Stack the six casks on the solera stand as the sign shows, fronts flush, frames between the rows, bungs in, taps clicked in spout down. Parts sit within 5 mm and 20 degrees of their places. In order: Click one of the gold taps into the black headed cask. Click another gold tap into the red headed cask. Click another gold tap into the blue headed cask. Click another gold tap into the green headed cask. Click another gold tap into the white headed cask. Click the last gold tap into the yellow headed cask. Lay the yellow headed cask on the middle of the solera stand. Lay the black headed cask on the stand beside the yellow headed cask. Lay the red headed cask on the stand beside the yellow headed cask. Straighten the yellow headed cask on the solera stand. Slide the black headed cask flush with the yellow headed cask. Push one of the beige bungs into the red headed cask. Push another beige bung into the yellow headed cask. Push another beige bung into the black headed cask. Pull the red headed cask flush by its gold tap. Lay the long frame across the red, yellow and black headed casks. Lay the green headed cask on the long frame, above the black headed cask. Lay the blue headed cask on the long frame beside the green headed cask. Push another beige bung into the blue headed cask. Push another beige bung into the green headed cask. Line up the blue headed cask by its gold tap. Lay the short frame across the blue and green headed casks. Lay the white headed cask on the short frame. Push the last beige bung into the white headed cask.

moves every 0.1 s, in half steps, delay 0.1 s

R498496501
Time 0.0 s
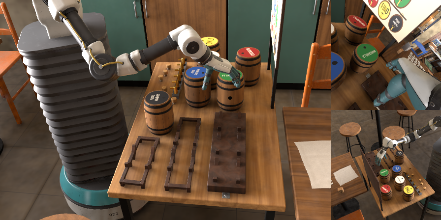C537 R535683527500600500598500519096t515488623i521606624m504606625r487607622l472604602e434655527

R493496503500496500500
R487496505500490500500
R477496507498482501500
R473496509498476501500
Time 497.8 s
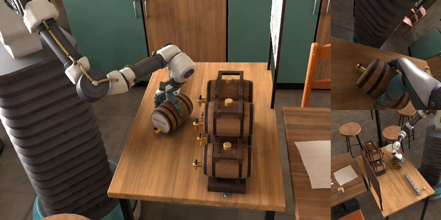C537 R486710529513599489423517561096t515485622i521609622m505611624r488610620l472607601e428652493

Rt500494496i500503498r500505497l500505497
Rt501500499
Rt502501501i500498502
hold
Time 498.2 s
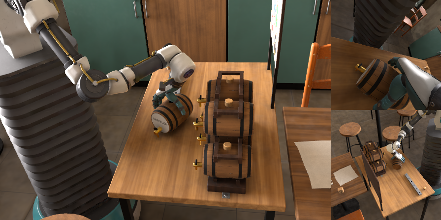C537 R486710529513599489423517561096t515477617i521615618m505616619r488616616l472613596e428652493

Rt499501500
hold
hold
R495472504
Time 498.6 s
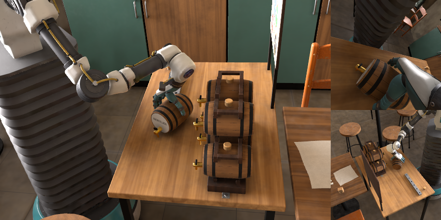C537 R486710529513599489423517561096t515479618i521615619m505616619r488616616l472612597e428652492

R492448508
R490428508
R489428509
R490436508500502500500
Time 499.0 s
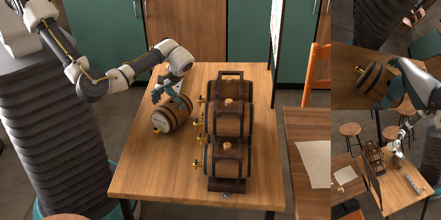C537 R485703529513599489423517561096t515479617i521615619m505616619r488616616l472612597e429649488

R491452510500506500500
R494474511501516497500
R496494512500524496500
R499502513501532493500
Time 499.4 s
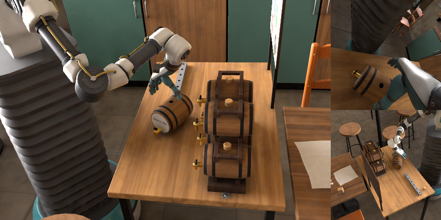C537 R484694531514598488426518564096t515479617i521615619m505616619r488616616l472612597e431643483

R500504515501534491500
R500500515501532493500
R496496512502524495500
R497496508501514497500
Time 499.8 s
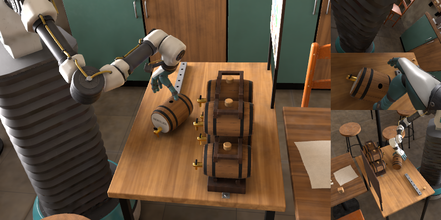C537 R484695533515598486442521579096t515479617i521615619m505616619r488616616l472612597e428642478

hold
hold
hold
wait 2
B502503497
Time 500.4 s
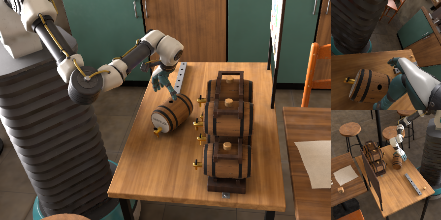C537 R484694534515598485447521582096t515479617i521615619m505616619r488616616l472612597e428641477

B510513488
R500496504 B521525476
B528533467
B529534467
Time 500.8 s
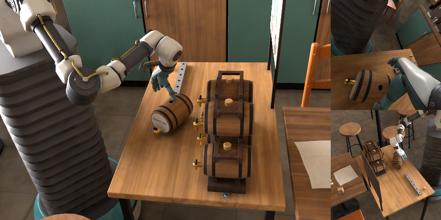C537 R483694534515598485450520584096t515479617i521615619m505616619r488616616l472612597e425641481

B523528474
B512515487
hold
hold
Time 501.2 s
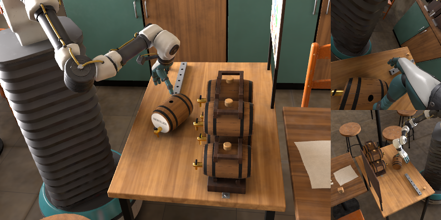C537 R482694544514598483456521587096t515479617i521615619m505616619r488616616l472612597e421641491

hold
hold
hold
hold
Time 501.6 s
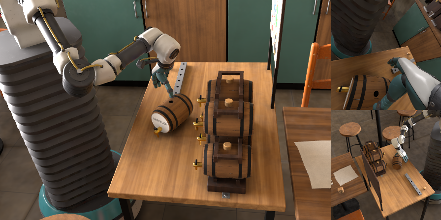C537 R482695540514598484456520588096t515479617i521615619m505616619r488616616l472612597e421641490

hold
hold
hold
hold
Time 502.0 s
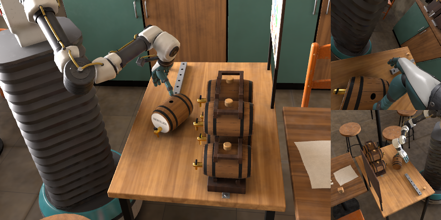C537 R482694542514598484456521587096t515479617i521615619m505616619r488616616l472612597e421641491

R498498505501510497500
R500500511500522496500
R501502513501532493500
R501504513501538491500
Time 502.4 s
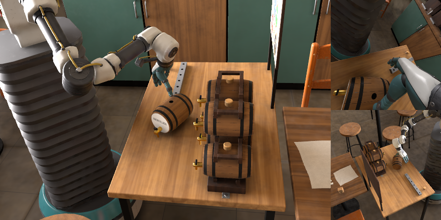C537 R482695542514597483465521591096t515479617i521615619m505616619r488616616l472612597e419640489

R500504511502542490500
R498504512504544490500
R500502511505542491500
R500502511505542491500
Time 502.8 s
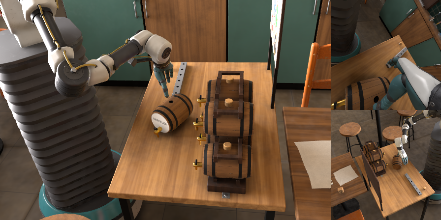C537 R483696544515597481489521597096t515479617i521615619m505616619r488616616l472612597e416638485

R499502509507542491500
R499502507507542491500
R500500504507540491500
R499500503509542490500
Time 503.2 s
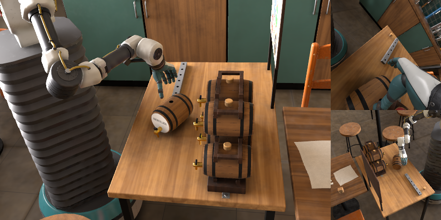C537 R483697545515597481521516596096t515479617i521615619m505616619r488616616l472612597e410638482

R498500501509542490500
R498500501511542489500
R497498499511540489500
R497498497511540491500
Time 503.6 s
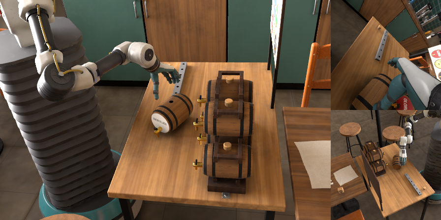C537 R482697545516597483548507588096t515479617i521615619m505616619r488616616l472612597e403639481

R496498495511540491500
R496498495513540490500
R495498493512540488500
R495498493512540488500
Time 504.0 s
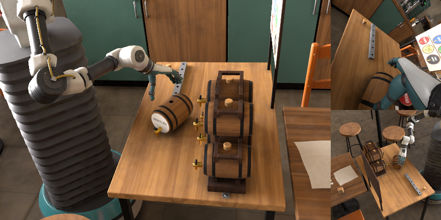C537 R482697544518597487569497572096t515479617i521615619m505616619r488616616l472612597e395642481

R494496492514542488500
R494496492515540489500
R494496490515538489500
R495498487515538489500
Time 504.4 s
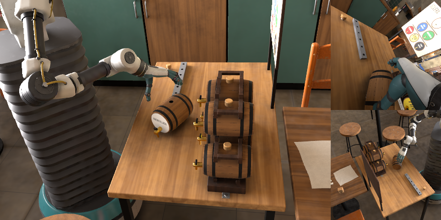C537 R481696542522597490584486553096t515479617i521615619m505616619r488616616l472612597e389645483

R493498488514540488500
R493496488514540488500
R491496489514538488500
R492496486516538487500
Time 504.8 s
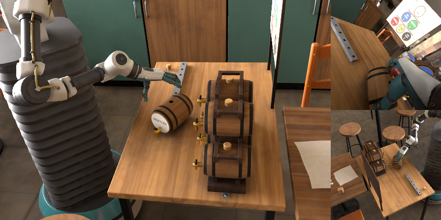C537 R480696539527596494593475527096t515479617i521615619m505616619r488616616l472612597e380649487

R492498486516538487500
R492498486516538487500
R492498486515538485500
R491498484517536484500
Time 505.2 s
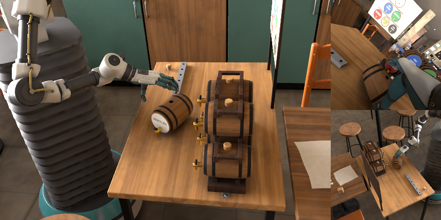C537 R478696536534594497594466500096t515479617i521615619m505616619r488616616l472612597e373652492

R491500484517536484500
R491500484517536484500
R491502484517538484500
R492504486517536484500
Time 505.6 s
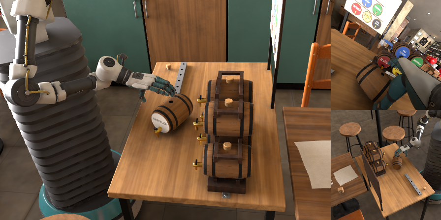C537 R477696532545589498585457470096t515479617i521615619m505616619r488616616l472612597e367655498

R490502487515534483500
R491500489514532486500
R501510491511522489500
R513522495506514493500
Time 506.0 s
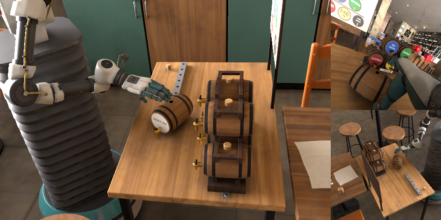C537 R475696529552585496573453450096t515479617i521615619m505616619r488616616l472612597e364657503

R513522499
R507508501
hold
hold
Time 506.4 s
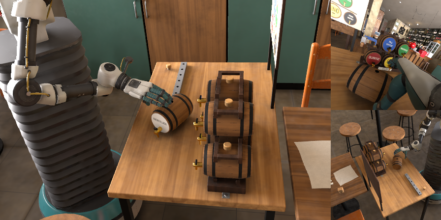C537 R477700528555584495568453444096t515479617i521615619m505616619r488616616l472612597e366659505

hold
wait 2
R504500505
hold
hold
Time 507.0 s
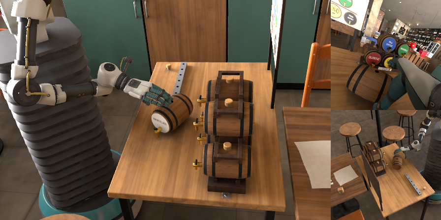C537 R477700528554584495568453444096t515479617i521615619m505616619r488616616l472612597e366659505

hold
R511514506
R524528510
R532540508
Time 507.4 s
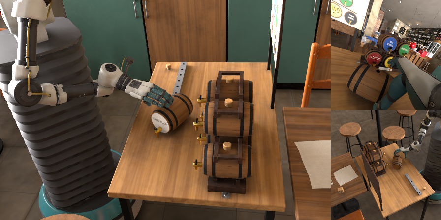C537 R479702529554584495568453444096t515479617i521615619m505616619r488616616l472612597e367661507

R532542504
R530544500
R528542499
R522532500
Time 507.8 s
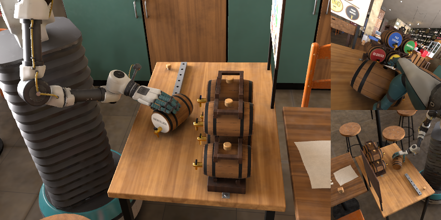C537 R485711529554584495568452444096t515479617i521615619m505616619r488616616l472612597e373663511

R515520500
R509508501
Rl500501499
hold
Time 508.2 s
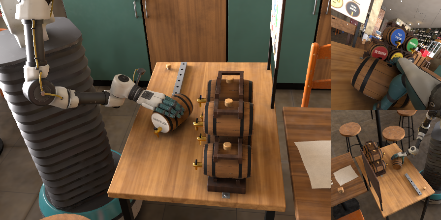C537 R487714529554584495568452444096t515479617i521615619m505616619r488616616l472612597e375664512

Rt500504503i500495503m499495503r500494503l500494505
hold
Ri500495503m500495503r500495503
Rt500499499i500495503m500495503r500496503
Rt500497498i500495503m500495503r500496502
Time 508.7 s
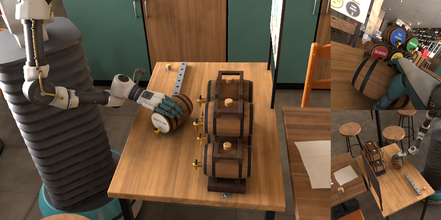C537 R487714529554584495568452444096t515481620i521610622m504611623r488611619l472608600e375664512

Ri500499500m500495502r500495502
Rm500495501r500494501
Rm500495500
Rm500494500r500495500
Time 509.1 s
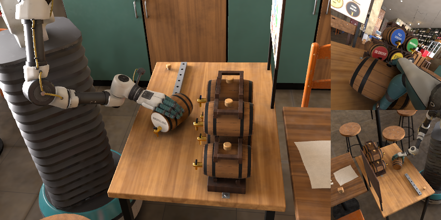C537 R487714529554584495568452444096t515478618i521608623m504606625r488606622l472606601e375664512

Rt500501500m500499500r499498500
Rt500523506i500489503m500494501r500497501
Rt500546506i500477505m500487501r500494501l500498501
Rt501562500i499467504m500480500r500490502l500497502
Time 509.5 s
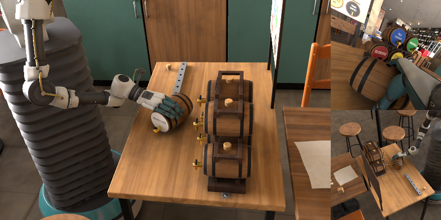C537 R487714529554584495568453444096t516481619i521607623m504603625r488603622l472606601e375664512

R501498502m500479500l500496502
Rt500559498i499467504m501477500r501488502l500497502
Rt498558498l500496502
Ri500466504l500498501
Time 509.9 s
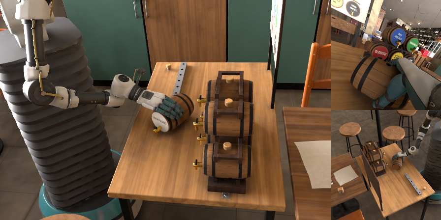C537 R487714529554584495568453444096t518486621i520606623m503604625r487603622l472605602e375664512

Rt496558497
hold
Rt495557497m501476500l501500500
R498494501
R499486503
R501474502t493557497i500464504l500498501
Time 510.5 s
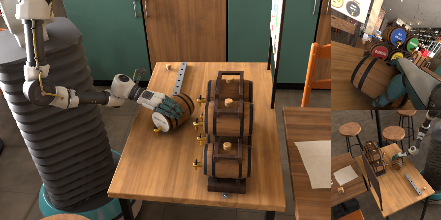C537 R487714529554584495568453444096t518487622i521607623m503605625r487604621l472606601e375664512

R502460504
R502452504
R500448504t495555497m502475500r502487502
R499456503
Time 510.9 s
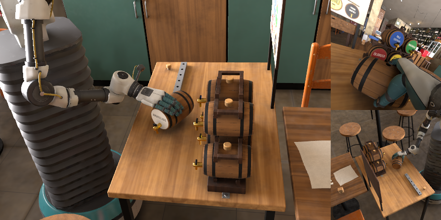C537 R487708529554584495568453444096t515487622i521607623m503605625r487605621l472605601e374663510

R499474503
hold
R499494503
hold
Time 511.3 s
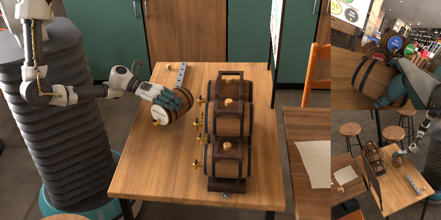C537 R487704529554584495568453444096t513487622i522606623m504606625r488605621l473605601e374663509

Rt498554498m501473500r501485503l499498501
hold
R503478501499504498500
R508450494501508497500t500553498
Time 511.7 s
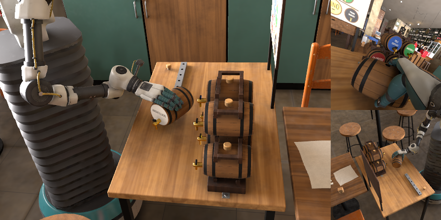C537 R487704529554584495568453444096t513487622i522606623m504605626r488605621l472605601e374663509

R518416490503514497500
R522392484503520497500
R524378486503522497500
R525372483503524497500t500552498i498465503
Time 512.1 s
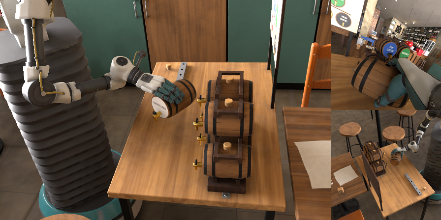C537 R490689526555583491561453436096t514487622i521606623m504606626r488606621l472605601e380662506

R527370482503524497500
R527370482502526495500
R531372481500528496500
R532376478500530494500
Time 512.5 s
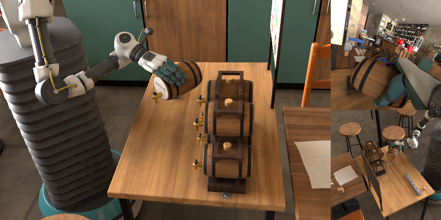C537 R495668522555582485551453428096t515488622i521606623m503605626r487605622l472604602e392661504

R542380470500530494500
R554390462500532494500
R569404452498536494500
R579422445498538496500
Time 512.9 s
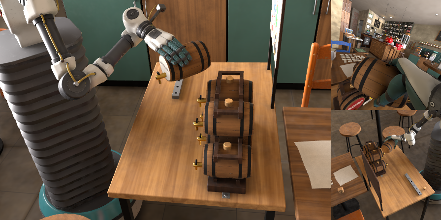C537 R503646516554580475533452419096t515487622i521606623m503606626r487605622l472604602e412657505

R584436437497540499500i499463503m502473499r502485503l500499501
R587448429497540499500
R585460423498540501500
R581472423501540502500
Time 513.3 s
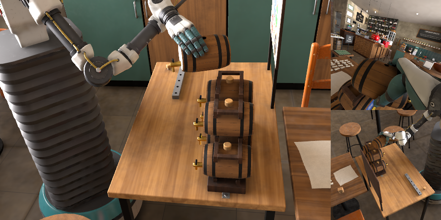C537 R519634503546580461511451413096t515487622i520605624m503605626r488605622l471605602e432649513

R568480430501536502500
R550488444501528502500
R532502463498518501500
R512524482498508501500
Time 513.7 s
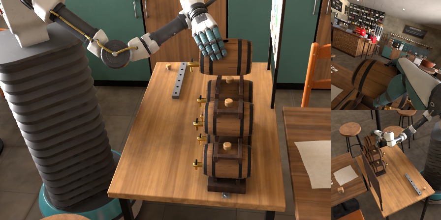C537 R534631488533581452490452413096t517487622i520605624m503605626r488605622l471605602e449638523

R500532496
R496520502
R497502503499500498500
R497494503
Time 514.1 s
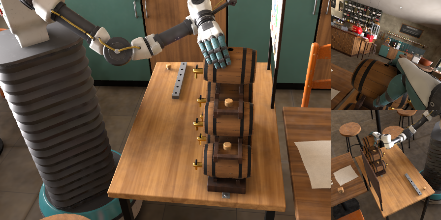C537 R535637486531581450488452413096t516487622i520605624m503605626r488605622l472605602e448639524

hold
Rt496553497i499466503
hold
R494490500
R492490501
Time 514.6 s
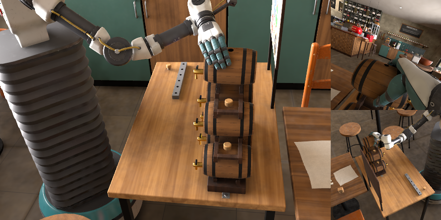C537 R535637487532581450488452413096t516487622i520605624m503605626r488604622l472605602e448639524

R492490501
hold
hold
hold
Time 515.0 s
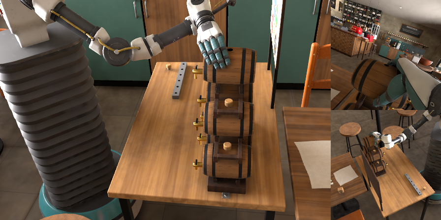C537 R535637486532581450488452413096t516487622i520605624m503605626r488605622l472605602e448639523

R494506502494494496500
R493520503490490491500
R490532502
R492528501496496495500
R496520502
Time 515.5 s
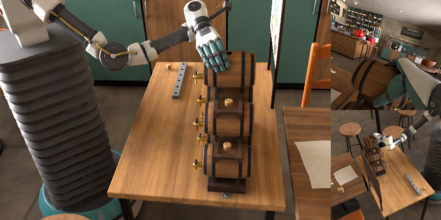C537 R534641486537577448490448415096t516487622i520605624m503605626r488605622l472605602e444643521

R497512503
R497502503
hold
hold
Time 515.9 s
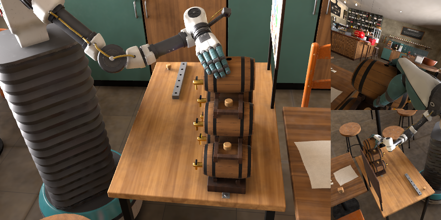C537 R534645487537577448490448415096t516487622i520605624m503605626r488605622l472605602e442644521

Rt496550498i499468503m503476500r502489502l501499501
R496496502t495535503i500478504m502483501r502492502
Rt498511503i500493502m501494501r500497501l500499500
Rt500499500i500501499m499501499r500501500l500499500
Rt500498500i499504498m499504498r499503498l500501499
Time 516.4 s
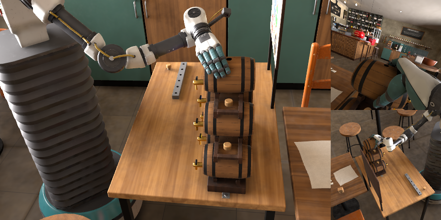C537 R534645486537577448490448415096t516484621i521605624m504606626r488605622l472606601e442644521

Rt499498500i499506497m499506497r500506497l499504497
Rt499492494i500514492m500512493r500511494l499513490
Rt498492494i501509495m501507496r500508496l500512490
Rt499495496i501503499l500509492
